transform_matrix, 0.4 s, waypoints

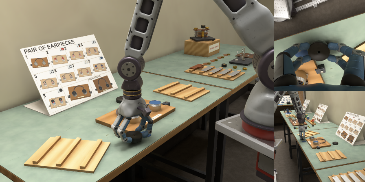R 577 -295 836, 0 0 -100, 100 8 0, 43, tips 19 -31 134, 18 29 131, -18 29 130, -18 -31 131. Camera 1047 502 1336, -49 -80 -34, -85 53 -2
matrix: -0.077 0.997 -0.003 0.577 0.997 0.076 -0.004 -0.295 -0.004 -0.004 -1.000 0.836; gripper: 0.043; thumb: 0.019 -0.031 0.134; index: 0.018 0.029 0.131; middle: -0.018 0.029 0.130; ring: -0.018 -0.031 0.131

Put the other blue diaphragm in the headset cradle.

matrix: -0.076 0.997 -0.002 0.608 0.997 0.076 0.000 -0.278 0.000 -0.002 -1.000 0.827; gripper: 0.028; thumb: 0.019 -0.024 0.132; index: 0.018 0.018 0.127; middle: -0.018 0.018 0.127; ring: -0.018 -0.018 0.127
